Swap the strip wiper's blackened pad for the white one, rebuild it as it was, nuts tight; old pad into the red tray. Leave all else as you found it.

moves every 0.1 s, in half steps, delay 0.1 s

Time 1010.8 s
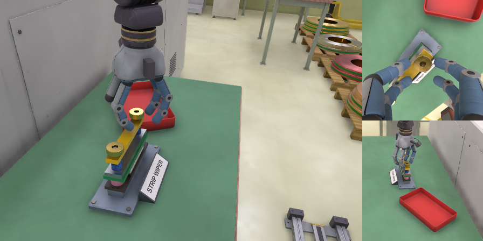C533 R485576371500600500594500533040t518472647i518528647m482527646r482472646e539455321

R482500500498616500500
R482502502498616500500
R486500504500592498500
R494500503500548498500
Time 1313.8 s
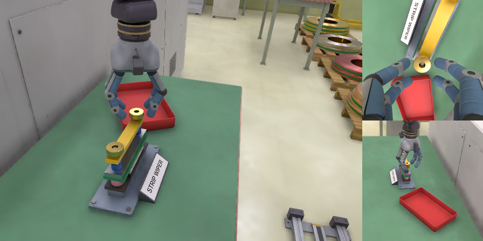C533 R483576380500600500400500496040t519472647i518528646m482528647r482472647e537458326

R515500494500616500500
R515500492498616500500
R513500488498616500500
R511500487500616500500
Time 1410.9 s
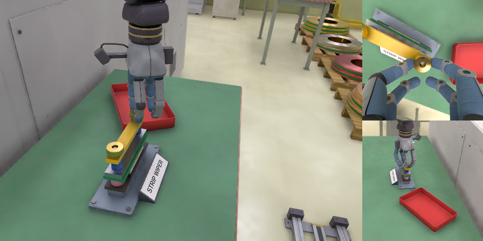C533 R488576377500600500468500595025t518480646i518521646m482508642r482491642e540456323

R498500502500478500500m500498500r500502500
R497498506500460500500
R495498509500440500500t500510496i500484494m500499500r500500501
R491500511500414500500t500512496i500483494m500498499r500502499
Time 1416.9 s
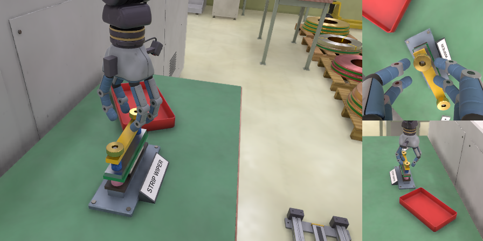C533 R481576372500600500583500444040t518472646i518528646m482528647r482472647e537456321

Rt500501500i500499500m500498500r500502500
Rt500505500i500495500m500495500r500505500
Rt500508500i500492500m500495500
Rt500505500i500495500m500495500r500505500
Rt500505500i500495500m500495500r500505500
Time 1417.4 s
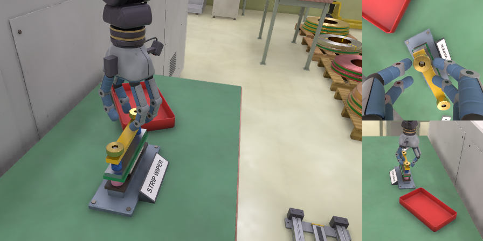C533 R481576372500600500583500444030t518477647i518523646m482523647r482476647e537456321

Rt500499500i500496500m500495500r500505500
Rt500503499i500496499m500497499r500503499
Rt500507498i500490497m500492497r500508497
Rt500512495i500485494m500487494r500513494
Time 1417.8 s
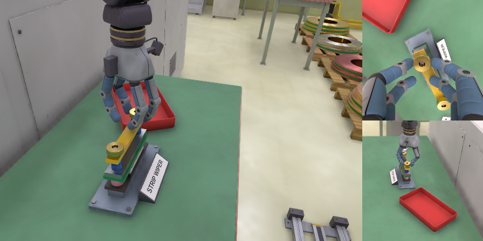C533 R481576372500600500583500445027t518478647i518521647m482519647r482480647e537456321

Rt500512496i500484494m500487495r500513495
R500500500500498500500t500513496i500483494m500490497r500510497
R500500500500490500500m500496499r500504499
R502500498500478500500
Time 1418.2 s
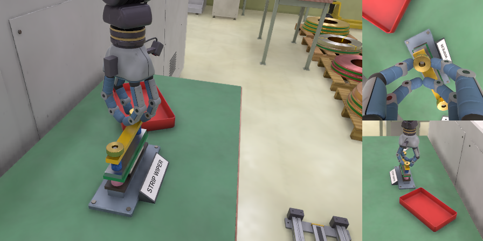C533 R481576372500600500583500445024t518480646i518520646m482507641r482493641e537456321

R506500497500460500500m500498499
R510500497500438500500
R514500498500414500500t499510497i500484495m500499500r500501500
R516500498500394500500i500485495
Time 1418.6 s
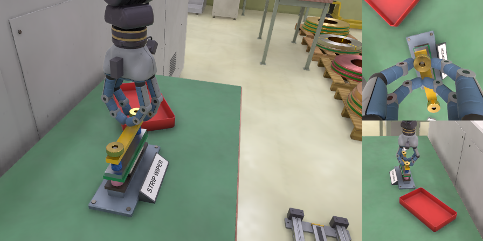C533 R482576372500600500597500476024t519480646i518520646m482506642r482493642e538455321

R516500502502384500500m500500501r500500501
R517500504502380500500t499509496i500487495m500501500r500499500
R515498508500380502500t500508497i500488496m500502500r500498500
R513500511500380500500t500507498i500489497m500503501r500497501
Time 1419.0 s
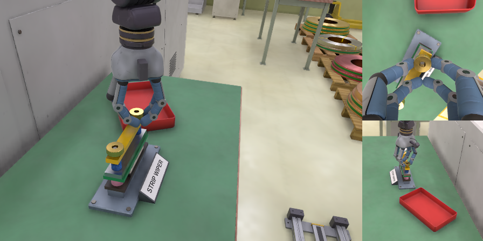C533 R486576372500600500585500553024t518480646i518520646m482507643r482492643e540455321

R510500515502382500500t500507498i500488496m500502501r500498501
R506500517502382500500t499510496i500483494m500498499r500502499
R504498518500382500500
R500500518500380500500t499511497m500496499r500504499
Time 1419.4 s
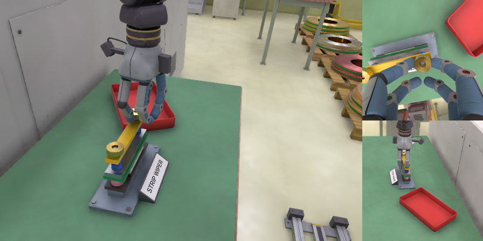C533 R487576375500600500519500598024t519480646i518521646m482508643r482491643e540455323

R500500516500380500500
R496500517500380500500
R489500513502380500500t499511496i501485495m500499500r500501500
R491500513502380500500t499508497i501489497m500502501r500498501
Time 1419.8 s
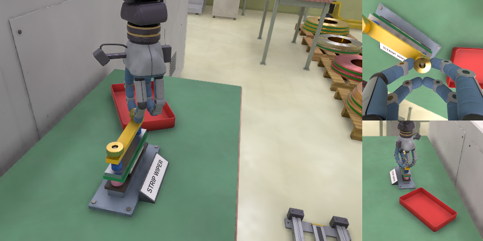C533 R486576378500600500440500580024t519480647i518520646m482507643r482493643e539456324

R487500510500382502500t499506498i501491498m500505502r500495502
R485500508500382500500t499505498i501493498m500506502r500494502
R482500504502380500500t499504499i501494499m500506502r500494502
R480500498502380500500i501494498m500505501r500495501
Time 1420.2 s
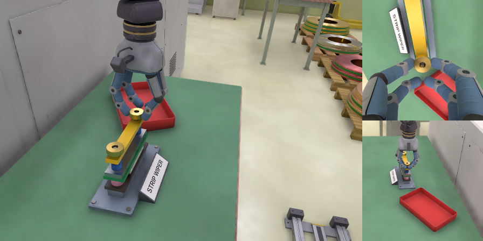C533 R484576380500600500401500511025t519480647i518521647m482511644r482488644e537458326

R481500496502382502500t500506498i501492498m500501500r500499500
R483500492500382500500t500507498i501490497m500498499r500502499
R485498490500380500500t500509497i501488496m500495498r500505498
R486500485500380500500t499510497i501487496m500494498r500506498
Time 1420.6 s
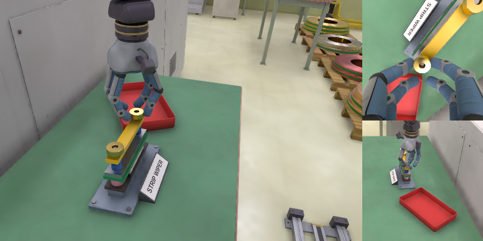C533 R481576379500600500418500442025t519479647i518520647m482513645r482486645e536458325

R492500483502382502500i501487496
R492500485502382502500i501489497m500498500r500502500
R500500482500382500500t499509497i501491497m500501501r500499501
R500500482500384500500t499507498i501492498m500504502r500496502
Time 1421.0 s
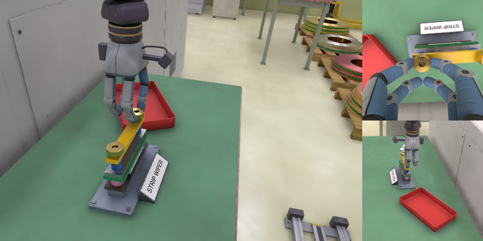C533 R479576376500600500498500400024t519479647i518520647m482508643r482491643e535458324

R502500484500404500500t500506498i501493498m500505501r500495501
R503500490500428502500t500505498i501494498m500505501r500495501
R503500494500460500500i501495498m500504501r500495501
Ri501494498r500498500
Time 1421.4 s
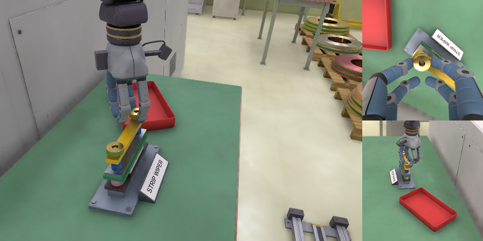C533 R479576373500600500556500417025t519479647i518520647m482513645r482486645e536457322

Rt499509497i501489497m500496499r500504499
Rt499513496i501485495m500490497r500510497
Rt500511497i501487496m500492497r500508497
R500498502500506500500t500503499i500496499m500501500r500499500
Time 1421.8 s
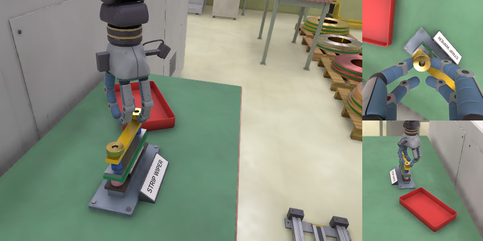C533 R480576373500600500558500418024t518479647i518520647m482509644r482490643e536457322

R500498502500514500500t500499500i500501500m500507502r500493502
R498500504500528500500t500499500i500501500m500508502r500492502
R497500506500544500500t500499500i500501500m500506502r500494502
R497500510500570500500t500499500i500501500m500504501r500496501
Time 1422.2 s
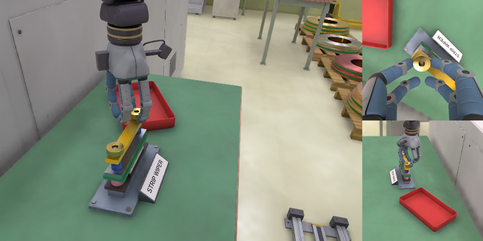C533 R479576374500600500546500411028t519478647i518521647m482514645r482486644e536457323

R497500512500594500500t500497500i500503500m500505501r500495501
R500500516500606500500t500493499i500507499m500510500r500491500
R502500516498608500500m500511501r500491501
R504500516498608500500t500497500i500504500r500492501
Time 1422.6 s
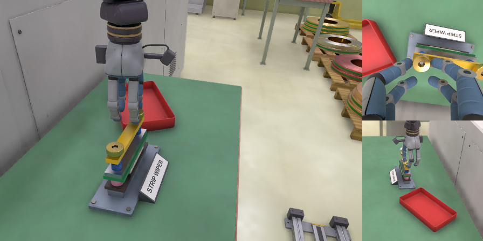C533 R479576376500600500492500400033t519474647i518524647m482519646r482480645e535458324

R508502515498608500500
R512500513500608500500t500501500
R513500511500608500500m500501500
R513500507500608498500m500501500r500499500
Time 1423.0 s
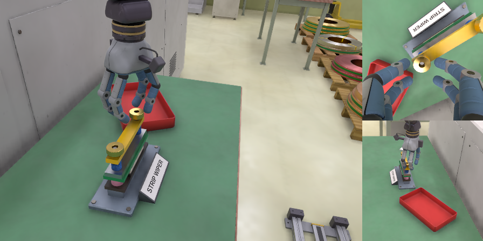C533 R481576379500600500420500440041t519471647i518528647m482527646r482473646e536458325

R515502506498610498500
R516500502498610500500
R518500500500608500500
R516500496500608500500
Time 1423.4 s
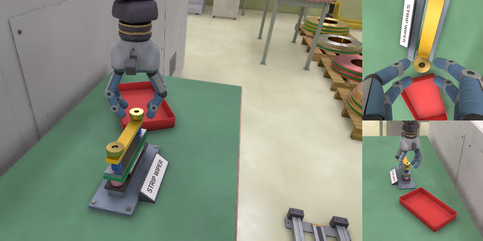C533 R484576380500600500401500512040t519472647i518528647m482528647r482472646e538457326

R515500492500608500500
R513500488498608500500
R511500489498608500500
R509500487498610500500
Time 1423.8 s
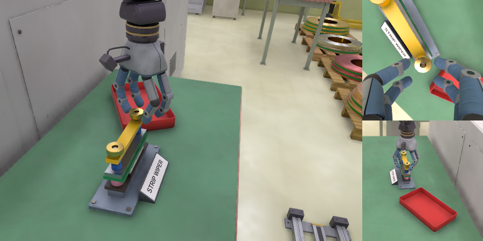C533 R487576378500600500436500577040t519472647i518528647m482528647r482472646e539456324

R506500485500602500500
R503500490500566500500
hold
hold
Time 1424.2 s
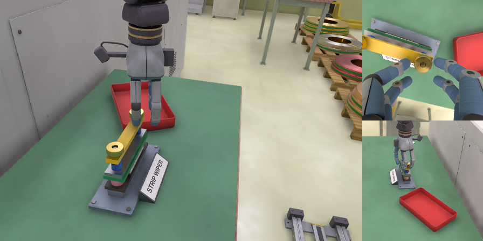C533 R488576376500600500489500599040t519472647i518528647m482528647r482472646e540455323

R500500500500500500500
hold
Rt500502500i500498500m500498500r500501500
Rt500505500i500494500m500495500r500505500
Rt500508500r500508500
Rt500505500i500494500m500495500r500505500
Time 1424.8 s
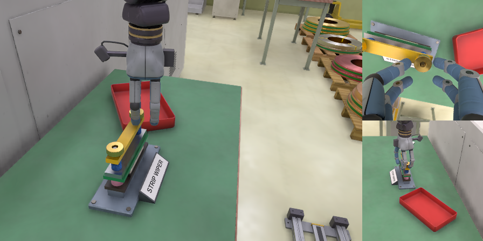C533 R488576376499600500489500599032t519476647i518524647m482524647r482476646e540455323

Rt500505500i500494500m500495500r500505500
Rt500504500m500495500r500504500
Rt500503499i500495498m500497499r500504499
Rt500507498i500489496m500492497r500509497
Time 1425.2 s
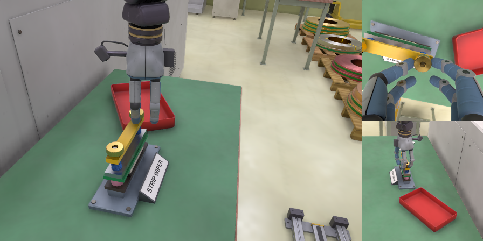C533 R488576376499600500489500599026t519480647i518522647m482519646r482481646e540455323

Rt500511496i500482493m500487495r500514495
Rt500511496m500488495r500512495
Rt500513495i500481493m500490496r500510496
R500500502500490500500t500512496m500495499r500504499
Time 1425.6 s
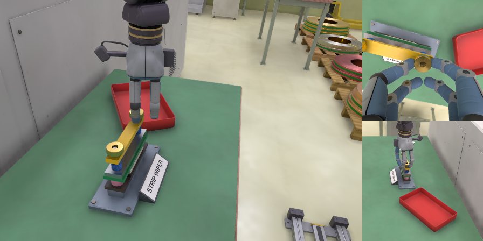C533 R488576376500600500489500599024t519481646i518521647m482507641r482494641e540455323

R498500504500478500500t500511496i500483494m500498500r500502500
R497500506500458500500t500510497i500484495m500500501r500500501
R497500508500440500500t500509497i500486496m500501501r500499501
R493500511502416500500t499508497i500487496m500503501r500498501
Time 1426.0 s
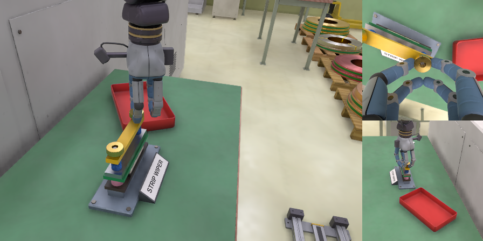C533 R487576377499600500463500593024t519481647i518521647m482508643r482493643e540456324

R493500513502398500500t499507498i500489497m500504501r500496501
R491500513502390500500t499506499i500491498m500505502r500495502
R487500512500388500500t499505499i500492498m500505502r500495502
R485500508500388500500
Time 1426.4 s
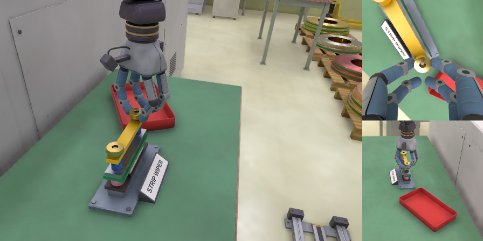C533 R486576379500600500416500554025t519480647i518521647m482512644r482489644e539457325

R482500504502388500500i500493498m500503501r500497501
R482500498502388500500t500505498i501495498m500503500r500497500
R482500498502388500500t499504499i501495499m500503501r500497501
R483500496500388500500i501496499
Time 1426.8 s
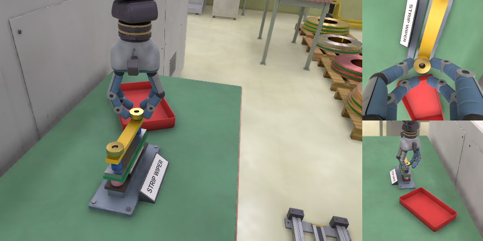C533 R482576380500600500405500469025t519479647i518521647m482516645r482485645e536458326

R485500492500390502500t499508497i501491497m500497499r500503499
R487500489500390502500t500510497i501489497m500494498r500506498
R490498485502388500500i501490497
R490498485502388500500i501490497r500503499
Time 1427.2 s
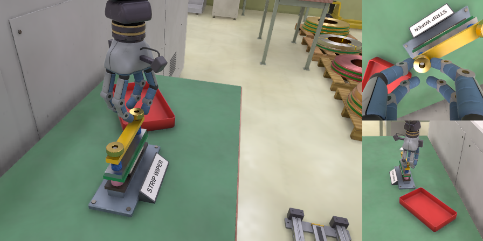C533 R480576378500600500445500416024t519479647i518520647m482513644r482488644e536458325

R492500485502388502500t499508497i501492498m500499500r500500499
R498500482500388500500t499507498i501493498m500503501r500497501
R502500482500392500500t499506498i501494498m500504501r500496501
R504500485500410500500t499505498i501495499m500504501r500496502
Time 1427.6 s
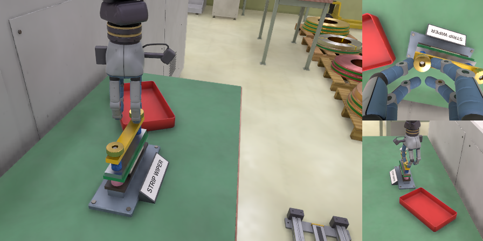C533 R479576375500600500529500404025t519479647i518520647m482513645r482488644e535457323

R505500489500432502500i501495499
R501500494500460500500t499509497i501491497m500498499r500502499
Rt500511497i501488496m500495498r500506498
Rt500512496i501487495m500493497r500507497
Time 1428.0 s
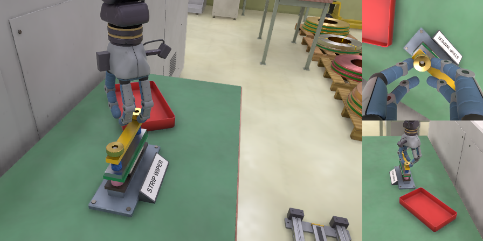C533 R480576373500600500558500419024t519480647i518520647m482513644r482488644e536457322

Ri501487495m500495498
Rt500508497i501490497m500498499r500501499
R500500500500506500500t500503499i500497499m500502501r500498501
R500500500500514500500t500499500i500501500m500503501r500497501
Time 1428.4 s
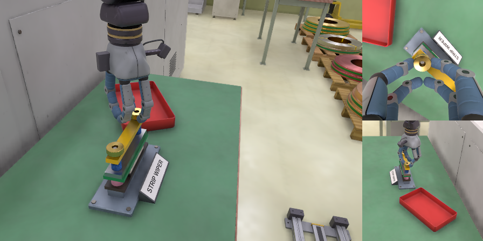C533 R479576373500600500557500418025t519480647i518520647m482509642r482492643e536457322

R498500502500528500500m500504501r500497501
R497500506500544500500t500499500i500501500m500503501r500497501
R497500510500574500500i500501500m500503501r500497501
R498500514498600500500t500498500i500503500m500504501r500496501
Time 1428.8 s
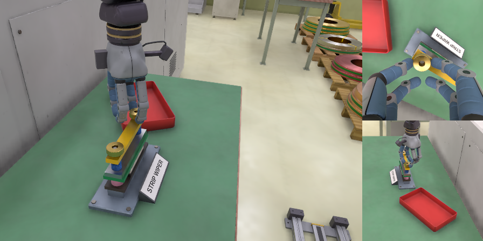C533 R479576374500600500528500404029t519477647i518522647m482513644r482488644e535457323

R500500518498612500500t500494499i500506500m500509501r500489501
R502500518498616500500t500492499i500506500m500512502r500487502
R506500515500616500500t500495500m500511502r500488502
R510500515500616498500t500499500
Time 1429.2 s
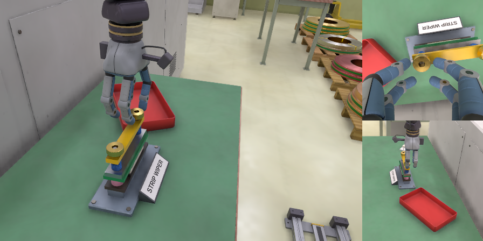C533 R479576378500600500451500413041t519470647i518528647m482523646r482477646e535458325

R514500513498616498500t500502500m500504501r500496501
R515500510498616500500
R517500506500616500500m500502500
R517500504500616500500r500499500
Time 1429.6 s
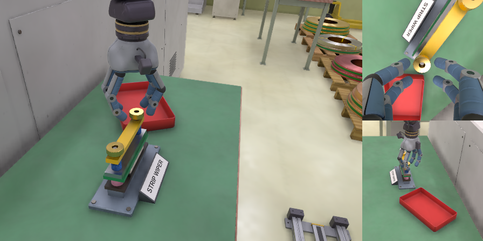C533 R482576380500600500403500476040t519472647i518528647m482527647r482473647e537458326

R516502500500616500500m500501500
R518500498498616500500
R515500492498616500500
R515500490498616500500
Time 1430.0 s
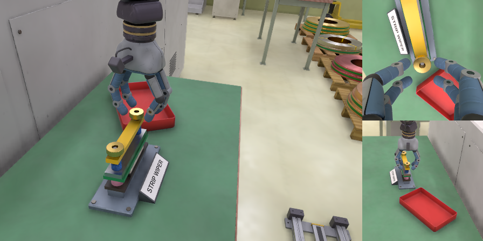C533 R486576380500600500416500554040t519472647i518528647m482528646r482472647e539457325

R511500487500616498500
R511500487500616498500
R506500483498616500500
R502500482498616500500
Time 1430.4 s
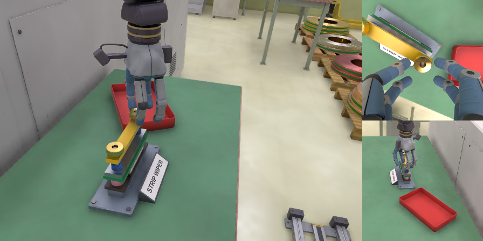C533 R488576377500600500481500598040t519472647i518528647m482528646r482472647e540455323

R498500482500616500500
R496502482500616500500
R492500485498616500500
R488500487498616500500
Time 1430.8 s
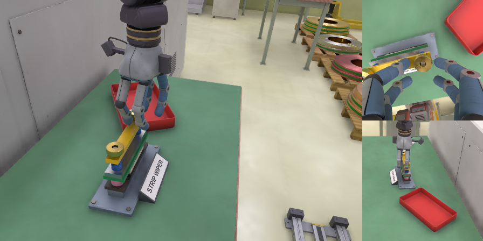C533 R487576373500600500550500587040t519472647i518528647m482528646r482472647e540455322

R485500490498616498500
R485500492500616500500
R483500496500616500500
R484500498500616500500
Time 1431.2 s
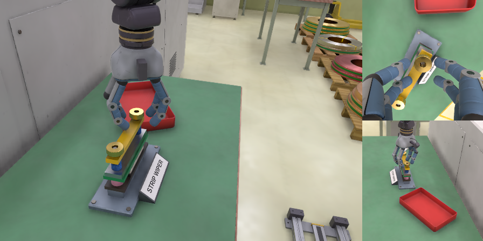C533 R484576371500600500599500513040t519472647i518528647m482528646r482472647e539455321

R482502502498616500500
R484500504498608500500
R490500503498570500500
R496500500500530500500
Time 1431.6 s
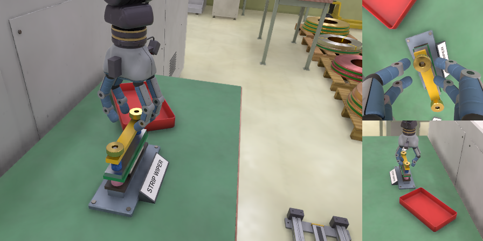C533 R481576372500600500585500447040t519472647i518528647m482528646r482472647e537456322

R500500500
hold
Rt500502500i500497499m500499500r500502500
Rt500505500i500494499m500495500r500505500
Ri500494500m500492500
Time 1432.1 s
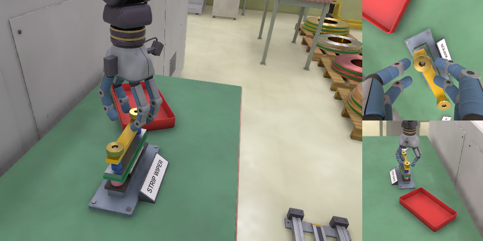C533 R481576372500600500583501444036t519474647i518526646m482527646r482474647e537456321

Rt500505500m500495500r500505500
Rt500505500i500496500m500495500r500505500
Rt500505500i500495500m500496500r500505500
Rt500503499i500495499m500495499r500504499
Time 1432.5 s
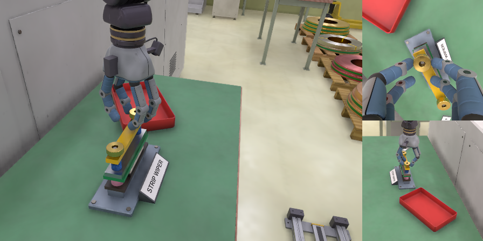C533 R481576372500600500583501444028t519478647i518522647m482521646r482479647e537456321

Rt500507497i500489496m500490496r500509496
Rt500511495i500483493m500486494r500514494
hold
R500500500500498500500t500512496i500483494m500491497r500509497
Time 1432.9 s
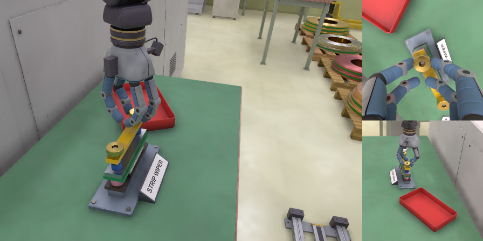C533 R481576372500600500583500444024t519479646i518520646m482508642r482492642e537456322

R500500500500490500500m500496499r500504499
R502500498500478500500
R506498497500458500500
R510498497500438500500
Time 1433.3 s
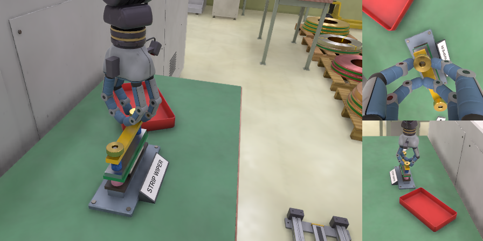C533 R481576372500600500591500458024t519480646i518520646m482506642r482493642e537456321

R514500498502414500500
R516500498502394500500
R516500502502384500500
R516500502500382500500
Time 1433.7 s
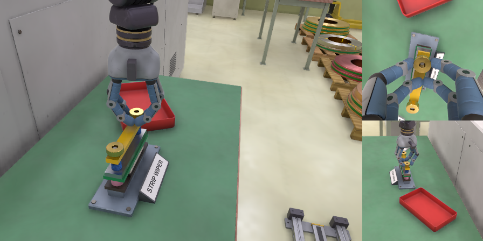C533 R484576371500600500597500524024t520480646i518520646m482506642r482493642e539455321

R515498508500382500500
R513500511500380500500
R510500515502380500500
R506500517502380500500
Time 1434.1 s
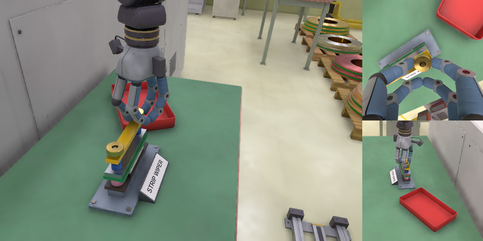C533 R487576374500600500548500588024t520480646i518520646m482506642r482493642e540455322

R506500515500380500500t499510497i501483494m500498500r500502500
R500500518500380500500
R500500516500380500500t499509497i501484495m500499500r500501500
R496500517500382500500t499508497i501485495m500499500r500500499
